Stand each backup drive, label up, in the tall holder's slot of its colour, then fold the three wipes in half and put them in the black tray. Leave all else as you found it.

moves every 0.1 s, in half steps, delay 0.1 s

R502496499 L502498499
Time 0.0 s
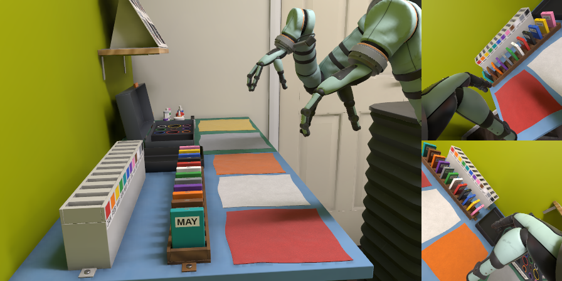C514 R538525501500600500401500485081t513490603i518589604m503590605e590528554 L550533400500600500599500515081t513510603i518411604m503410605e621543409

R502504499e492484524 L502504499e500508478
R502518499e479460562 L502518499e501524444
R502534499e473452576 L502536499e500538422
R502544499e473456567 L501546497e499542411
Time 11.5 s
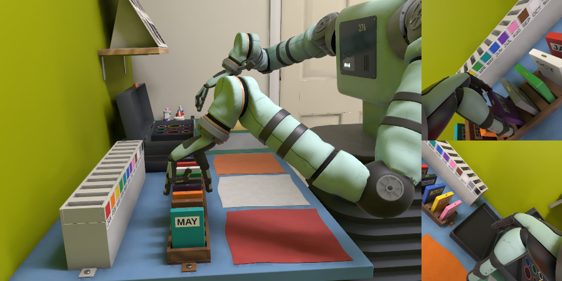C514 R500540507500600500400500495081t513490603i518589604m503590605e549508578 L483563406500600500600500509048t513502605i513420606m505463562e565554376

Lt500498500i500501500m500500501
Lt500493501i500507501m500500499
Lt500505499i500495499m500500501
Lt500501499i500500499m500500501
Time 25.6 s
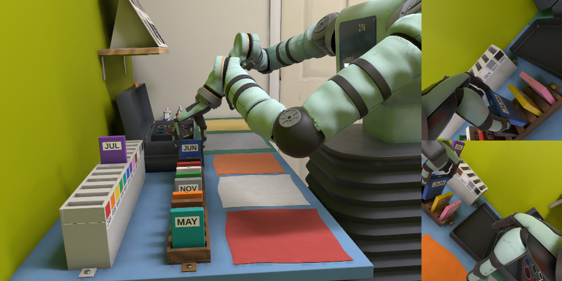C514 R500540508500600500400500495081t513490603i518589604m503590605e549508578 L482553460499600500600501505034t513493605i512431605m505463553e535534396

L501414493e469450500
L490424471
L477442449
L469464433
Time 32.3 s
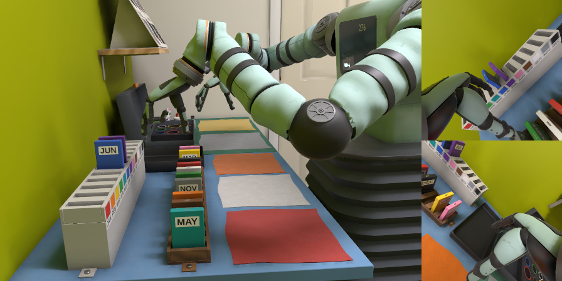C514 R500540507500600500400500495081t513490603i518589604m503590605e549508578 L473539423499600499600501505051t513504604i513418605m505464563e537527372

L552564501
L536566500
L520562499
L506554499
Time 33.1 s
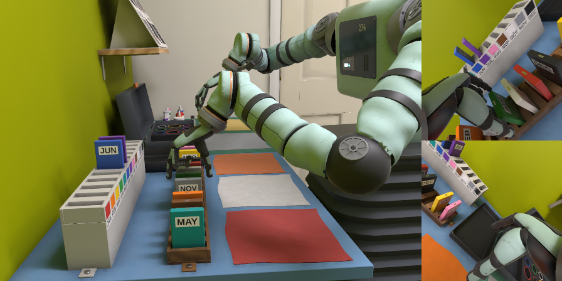C514 R500540507500600500400500495081t513490603i518589604m503590605e549508578 L483563424500600499600500505051t513504604i513418605m505464563e550540368

hold
L504500498
hold
Lt500495500i500505500
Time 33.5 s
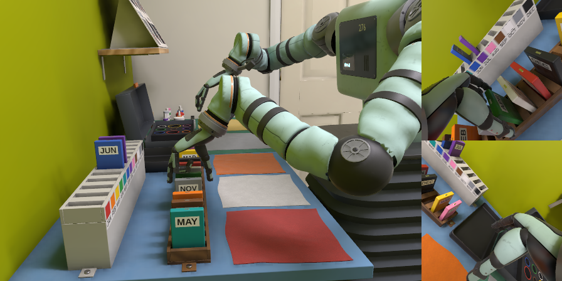C514 R500540507500600500400500495081t513490603i518589604m503590605e549508578 L483564424500600499600500505051t513504604i513418605m505464563e551540368

hold
Lt500495500i500505500
Lt500496500i500505500
Lt500495500i500505500
Li500505500
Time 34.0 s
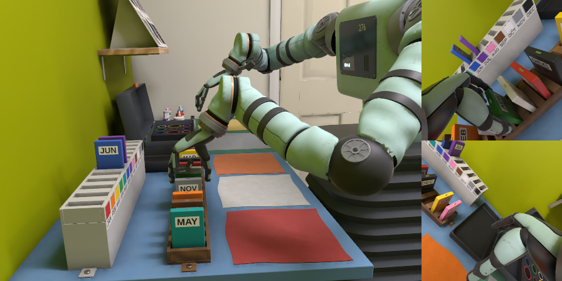C514 R500540507500600500400500495081t513490603i518589604m503590605e549508578 L483564424500600499600500505042t513499605i513424605m505464563e551540368

Lt500496500i500505500
L502496499t500496500i500505500
Li500499500
Lt500494500i500507500m500500499
Lt501487500i501515499m500500497
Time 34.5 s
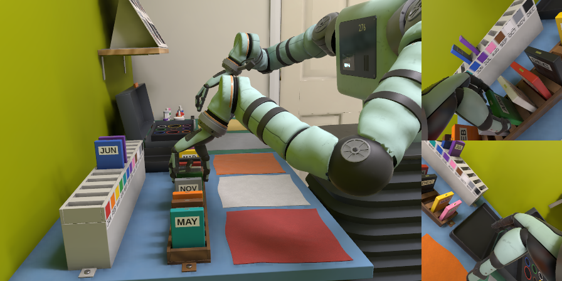C514 R500540507500600500400500495081t513490603i518589604m503590605e549508578 L483564424500600499600500505036t513494605i513428605m505464563e551540368

Lt501481498i502523497
Lt501480498i502521497m500500497
Lt501478497i502521496m500500497
hold
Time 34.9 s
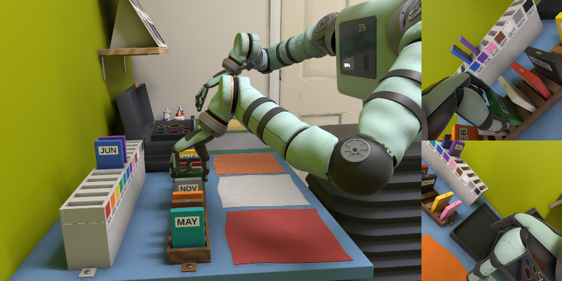C514 R500540507500600500400500495081t513490603i518589604m503590605e549508578 L483564424500600499600500505033t513493605i513430606m505464559e551540368

Lm500500497
hold
L502494499
L502488499m500500498
L502476499
L502464499
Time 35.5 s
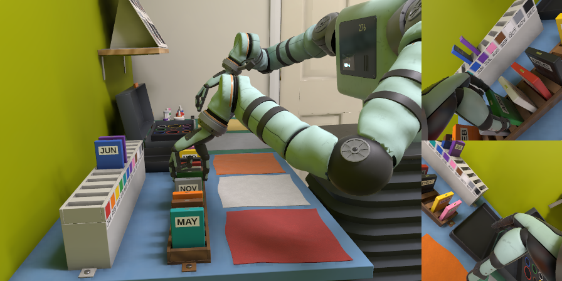C514 R500540507500600500400500495081t513490603i518589604m503590605e549508578 L483564424500600499600500505033t513493605i513430605m505464556e550540368

L502452499t502479497m500499498
L502440499
L503430501
L502420499
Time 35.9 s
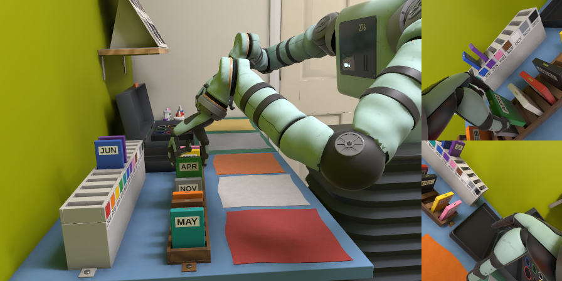C514 R500540507500600500400500495081t513490603i518589604m503590605e549508578 L483554424500600499600500505034t513493605i513431605m505463553e547538369

L493420490
L480426477500500500500
L463444460
L449466447
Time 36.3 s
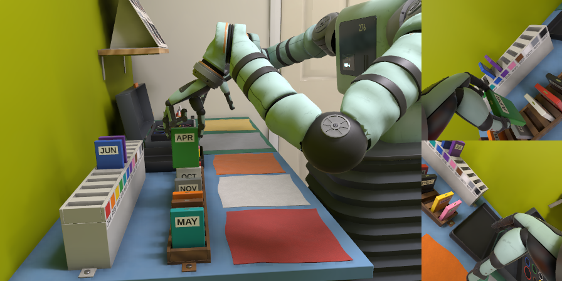C514 R500540508500600500400500495081t513490603i518589604m503590605e549508578 L481537421500600500600500505034t513493604i513431605m505463553e541531369

L442480441
L440486440
L435490449
L427496465
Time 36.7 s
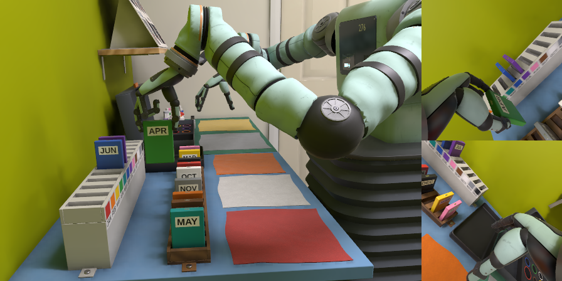C514 R500540507500600500400500495081t513490603i518589604m503590605e549508578 L468532410501600500600499505034t513493604i513431605m505463553e538525366

L426500481
L433502490
L442502495
L454502498
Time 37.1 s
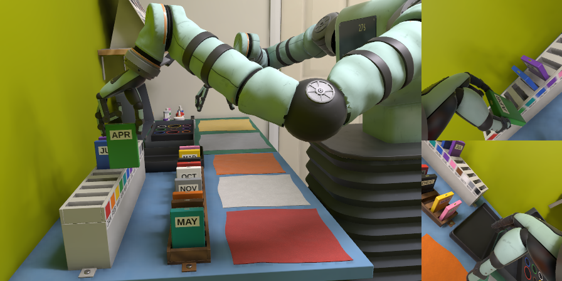C514 R500540507500600500400500495081t513490603i518589604m503590605e549508578 L452533404501600500600499505034t513493604i513431605m505463553e533519370

L468500498
L479500499
L491498500
L497498499
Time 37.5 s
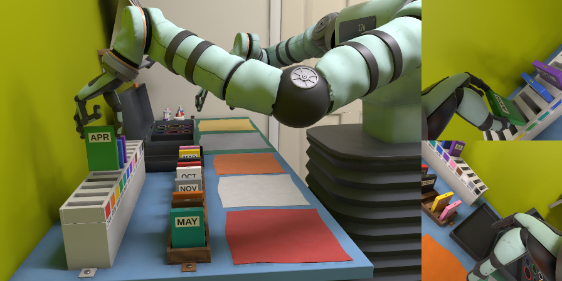C514 R500540507500600500400500495081t513490603i518589604m503590605e549508578 L443533404501600500600499505034t513493604i513431605m505463553e529515374

hold
hold
hold
L504500498
L502504499
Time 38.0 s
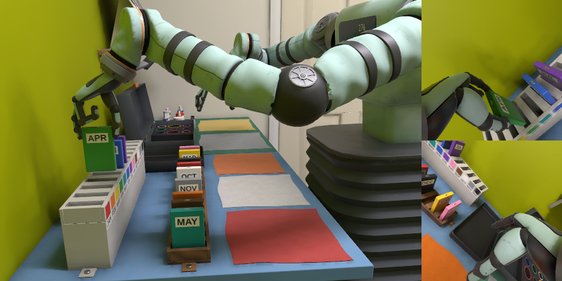C514 R500540507500600500400500495081t513490603i518589604m503590605e549508578 L443534404500600499600500505034t513493604i513431605m505463553e529515375

L503510501
L503516501
L503518501
L504518498
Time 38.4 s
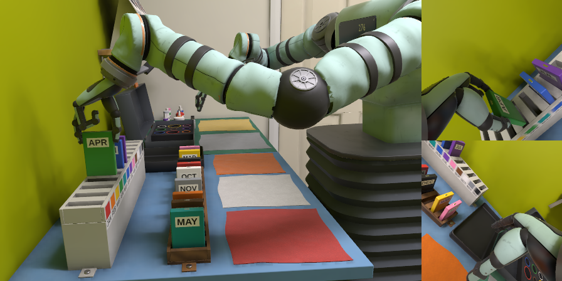C514 R500540507500600500400500495081t513490603i518589604m503590605e549508578 L443536404500600499600500505034t513493604i513431605m505463553e530516375

L504518498
L504522498
L504526498
L502522499
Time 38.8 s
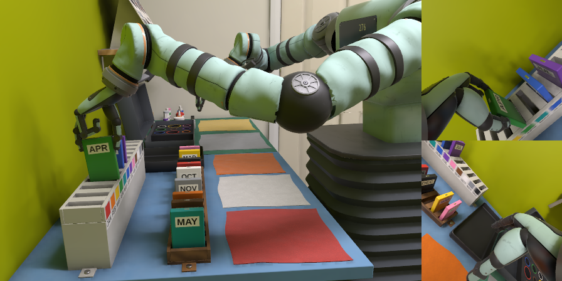C514 R500540508500600500400500495081t513490603i518589604m503590605e549508578 L443540404500600499600500505034t513493604i513430605m505463553e530518375

L502520499
L502520499
L504518498
hold
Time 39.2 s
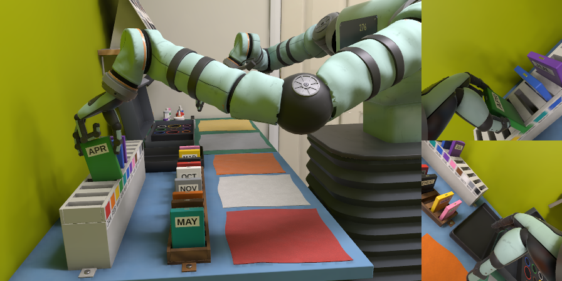C514 R500540508500600500400500495081t513490603i518589604m503590605e549509578 L442542404500600500600500505035t513493604i513429605m505463553e530518375

hold
L504510498
L504506498
L504500498
L504494498
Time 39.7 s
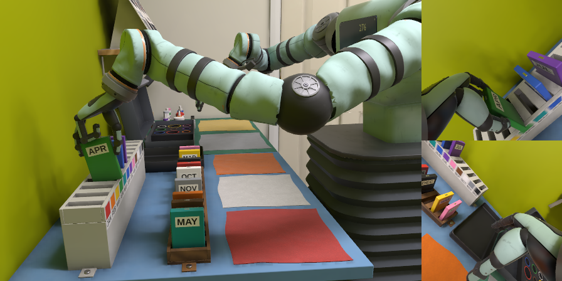C514 R500540508500600500400500495081t513490603i518589604m503590605e549509578 L442542404500600500600500505035t513493604i513429605m505463553e530518375

L504490500500500504500
L504484500501500511500
L506480499500500518500
L506480499498500523500
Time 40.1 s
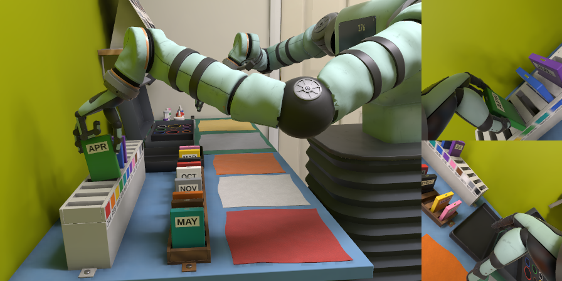C514 R499540507500600500400500495081t513490603i518589604m503590605e549508578 L442540404495600500600505505035t513493604i513430605m505463553e531519374

L505486497499500521500
L504490498500502513500
L502494499499502507500
hold
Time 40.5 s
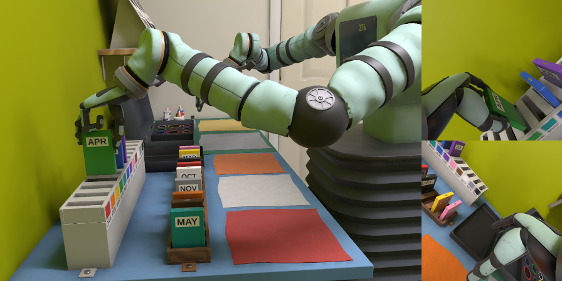C514 R500540507500600500400500495081t513490603i518589604m503590605e549508578 L443538404482598499598518504035t513494604i513430605m505463553e535522370

hold
L504496500
hold
L504496498501500502500
L505500497501498506500
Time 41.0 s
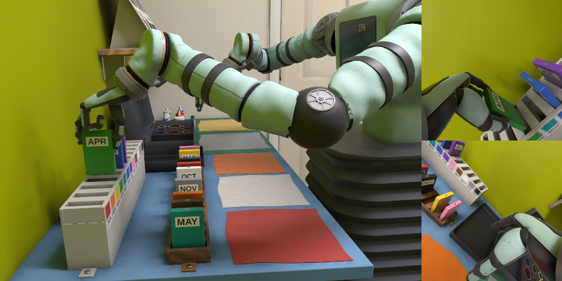C514 R500540507500600500400500495081t513490603i518589604m503590605e549508578 L443538404482598499598518504035t513494604i513430605m505463553e535523370

L508502498501498511500
L511502499500500513500
L511502499499500512500
L507504501499500507500
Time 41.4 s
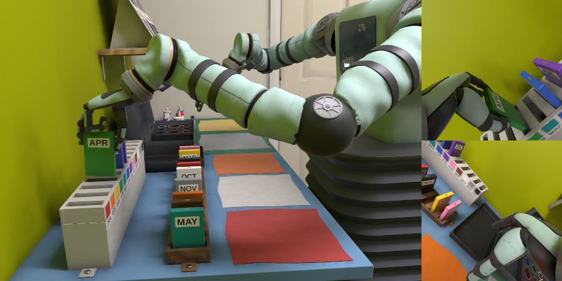C514 R500540507500600500400500495081t513490603i518589604m503590605e549508578 L444538404475597499597525505035t513494604i513430605m505463553e538526368

L504508500
L503506501
L502504499
L504504500
